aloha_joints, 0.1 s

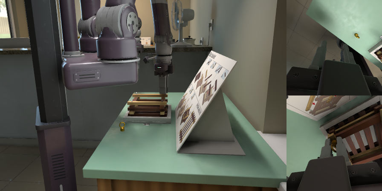R joints -38 22 37 106 -1 16 86, 316 6 98, 0 0 -100, -73 -68 0, 14. L joints 27 -1 41 117 0 24 -29, 296 307 171, -1 -1 -100, -3 -100 1, 36. Torso joints 788. Base. Camera -151 -907 338, 36 90 -25, 92 -38 -2
[0.466, -0.023, 0.720, 2.034, 0.002, 0.420, -0.498, 0.38, -0.656, 0.378, 0.641, 1.844, -0.017, 0.274, 1.498, 0.15, 0.788, 0.000, 0.000, 0.000]

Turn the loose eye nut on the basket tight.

[0.466, -0.023, 0.720, 2.034, 0.002, 0.421, -0.499, 0.38, -0.654, 0.373, 0.645, 1.848, 0.016, 0.267, 1.935, 0.01, 0.788, 0.000, 0.000, 0.001]
